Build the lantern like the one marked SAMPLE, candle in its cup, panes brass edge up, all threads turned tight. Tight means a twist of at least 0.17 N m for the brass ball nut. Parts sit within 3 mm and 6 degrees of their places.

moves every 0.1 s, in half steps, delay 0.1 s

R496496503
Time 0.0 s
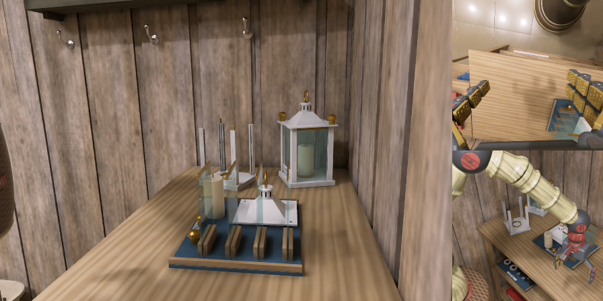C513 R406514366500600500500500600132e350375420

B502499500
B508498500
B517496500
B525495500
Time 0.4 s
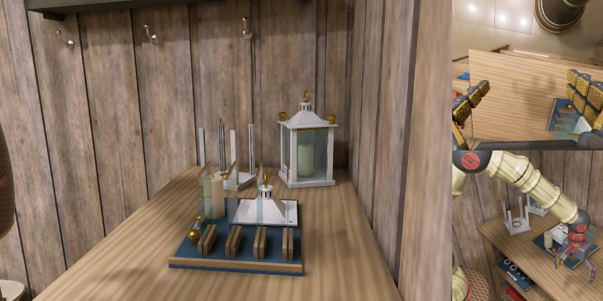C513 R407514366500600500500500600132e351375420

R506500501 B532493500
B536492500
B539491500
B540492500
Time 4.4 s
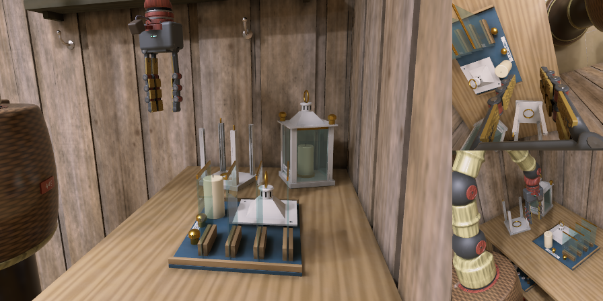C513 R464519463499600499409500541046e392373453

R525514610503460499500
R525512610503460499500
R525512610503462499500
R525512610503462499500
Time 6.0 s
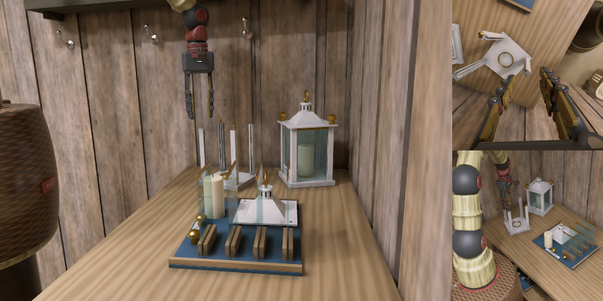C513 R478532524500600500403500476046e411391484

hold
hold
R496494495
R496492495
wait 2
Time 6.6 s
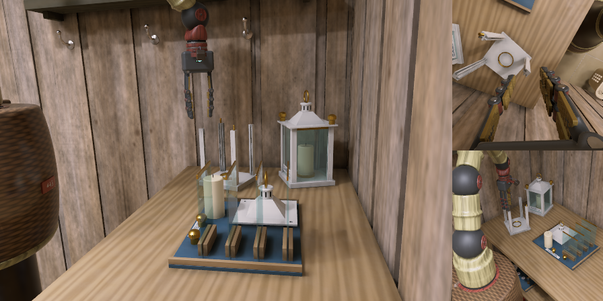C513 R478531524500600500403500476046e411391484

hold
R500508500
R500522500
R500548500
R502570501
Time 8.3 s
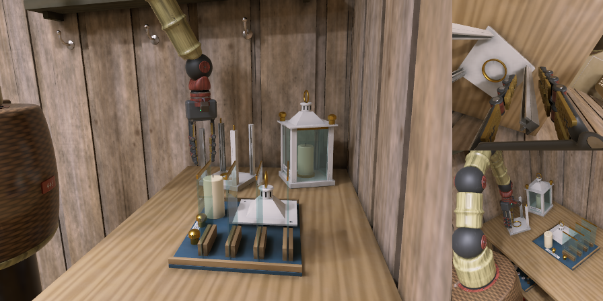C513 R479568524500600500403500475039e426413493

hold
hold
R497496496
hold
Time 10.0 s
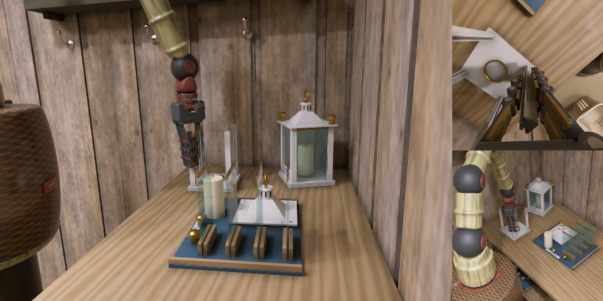C513 R470568511501600501417502444015e422406485

R463494456494488506500
R472494468495492504500
R480494479
R485496487498498503500
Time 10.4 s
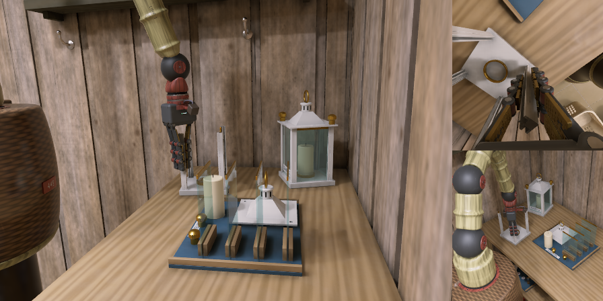C513 R465568504501600500423501436015e421404482

R491498492
R493498496
hold
hold
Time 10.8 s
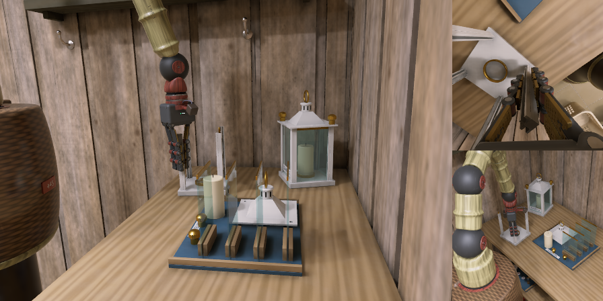C513 R464568503501600500424501435014e421404482

R493498496499500502532
hold
hold
hold
hold
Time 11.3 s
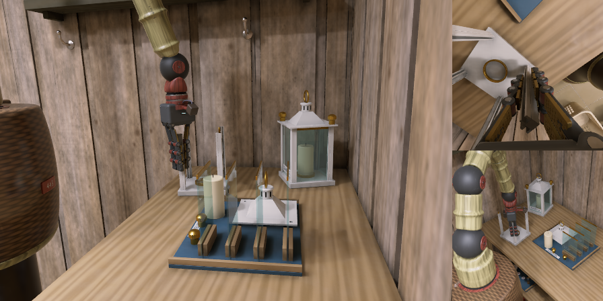C513 R464568503501600500424500435015e421405482

hold
hold
hold
hold
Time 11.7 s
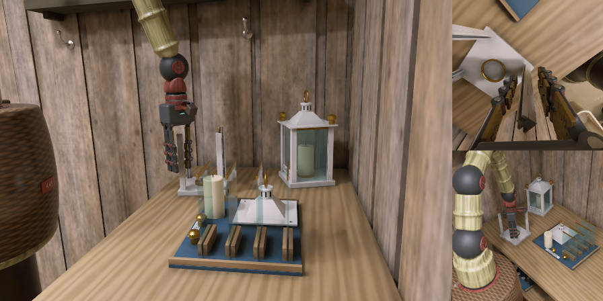C513 R463568503500600500424500435043e421405482

hold
R499490497
R499478497
R499454497
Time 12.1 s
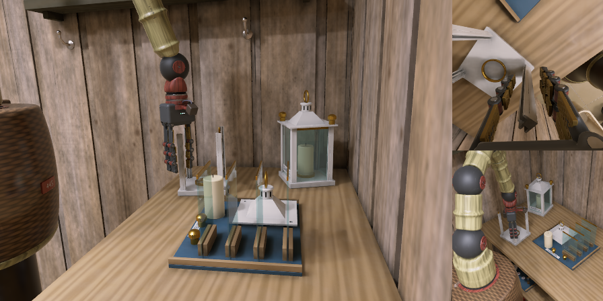C513 R464567503500600500424500435046e421405482

R498428499
R497406498
R497392498
R499388497500500500534
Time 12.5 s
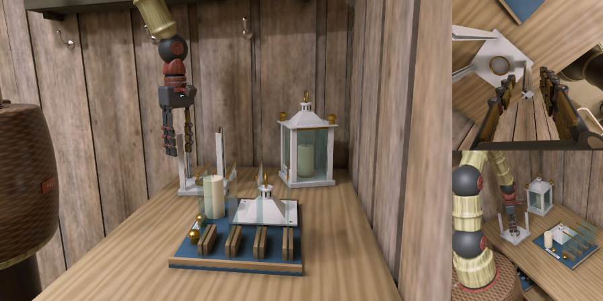C513 R464553503500600500424500435046e415396479

R501392498
R501410494499504502500
R506428485499510502500
R515456469499518502500
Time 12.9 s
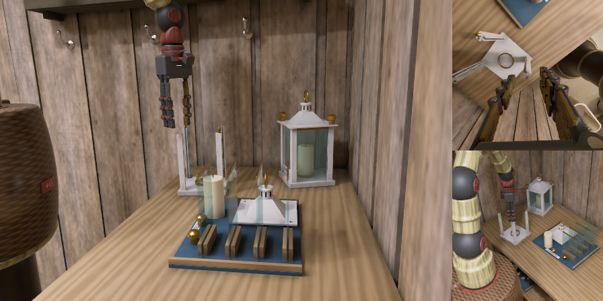C513 R464533502500600500423500437048e404384474

R526484450499526502500
R534512432499532502500
R541530420500536500500
R545542413500538500500
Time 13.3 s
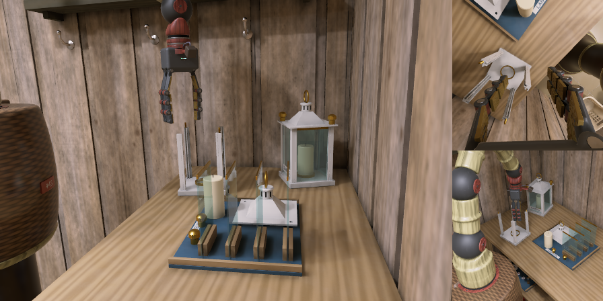C513 R470531492499600500412499452079e404383469

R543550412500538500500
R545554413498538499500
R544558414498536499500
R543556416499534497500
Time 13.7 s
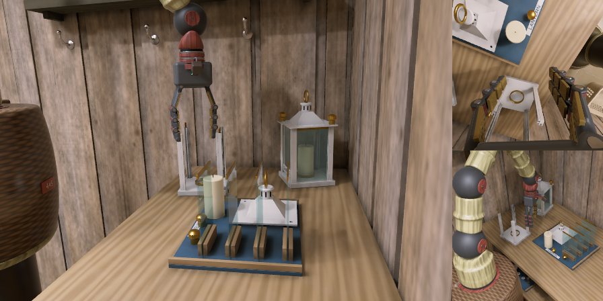C513 R479542475498600500403498477080e415389462

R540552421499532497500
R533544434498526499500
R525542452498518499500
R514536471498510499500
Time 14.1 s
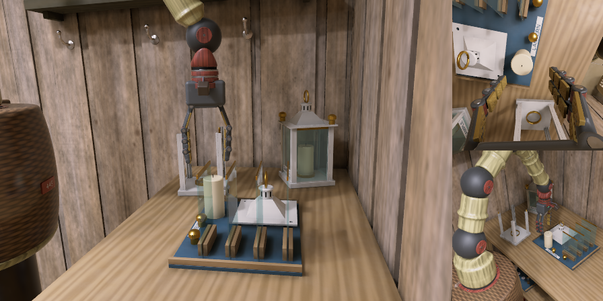C513 R487553460498600500400498497080e425398455

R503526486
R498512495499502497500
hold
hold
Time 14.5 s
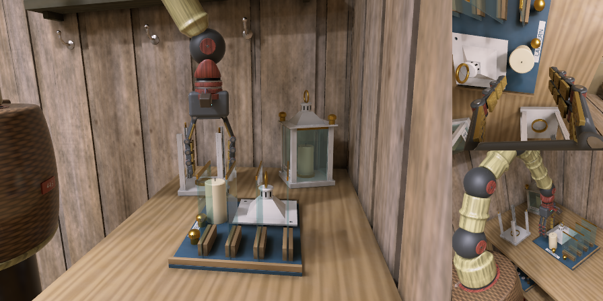C513 R489558458499600500400499500080e429403453

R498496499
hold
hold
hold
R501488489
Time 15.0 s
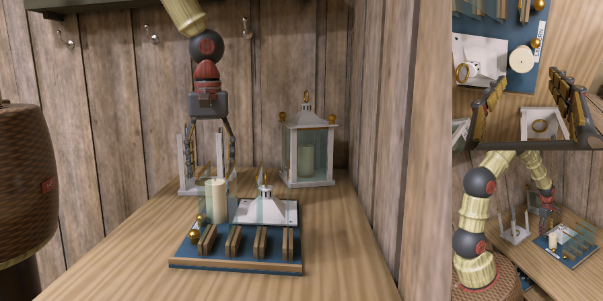C513 R489558458499600500400499500080e429403453

R505480480
R509474468
R509478464501498498500
R507492467
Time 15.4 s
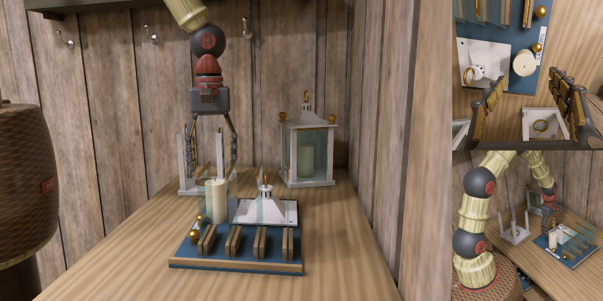C513 R490555454499600500400499500080e428401451

R503510479
R501520489
R500518496
hold
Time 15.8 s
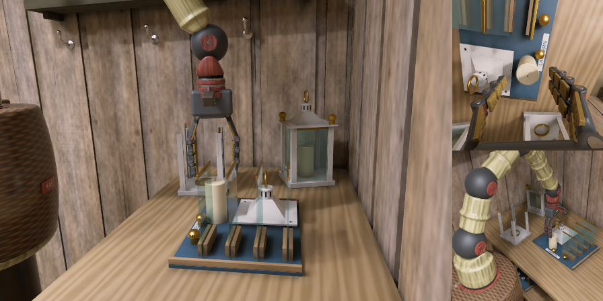C513 R491557450500600500400500499080e429402449

hold
R497496498
hold
hold
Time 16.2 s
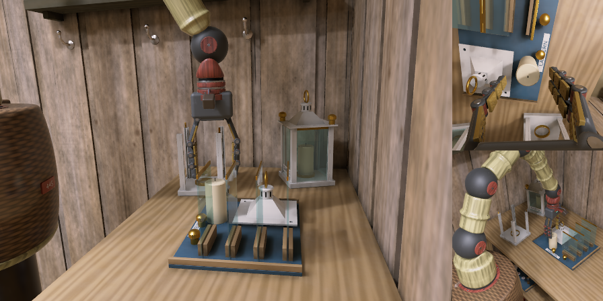C513 R491558450500600500400500499080e429403449

R498506499500502500500
R497518498
R495534497
R497542496
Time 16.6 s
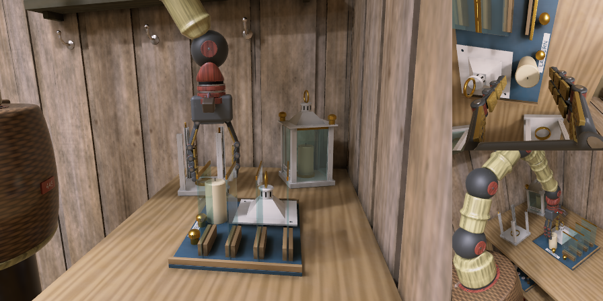C513 R491561450500600500400500500080e430405449

R498538499
R498530499499500497463
R498518499
R495514497500500500500
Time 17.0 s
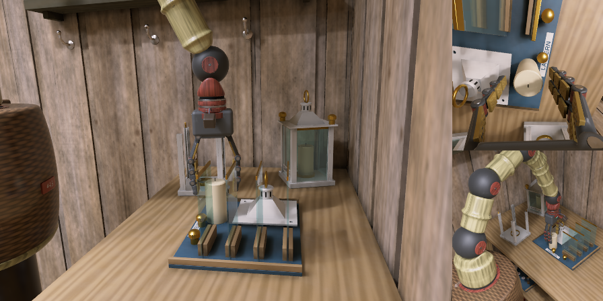C513 R491568450500600500400500500080e434410449

hold
hold
R501496498
hold
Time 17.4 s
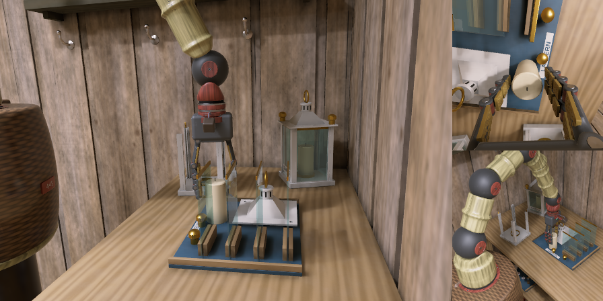C513 R491570450500600500400500500060e435412449

hold
hold
hold
R497484498500500500493
R498470499500500500504
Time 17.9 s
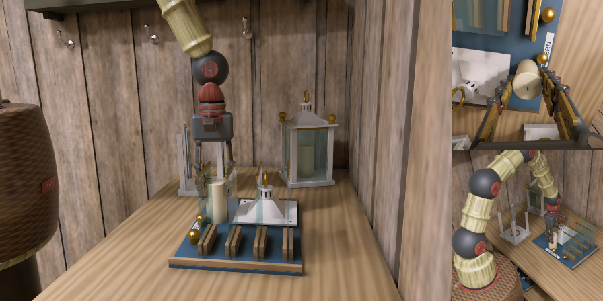C513 R491570450500600500400500500049e435412449

R498442503
R494422510
R492406530501502498500
R488404550
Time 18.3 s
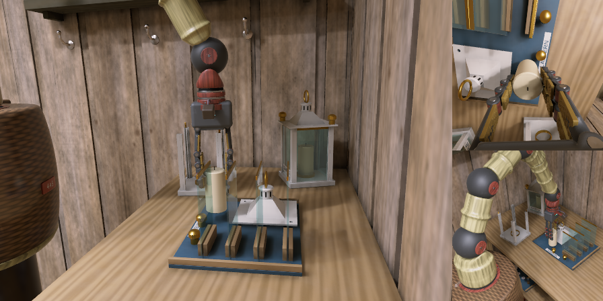C513 R491561451500600500400500500049e430405449

R485408567500502500500
R484414574
R484418578501502503500
R484420578502502501500
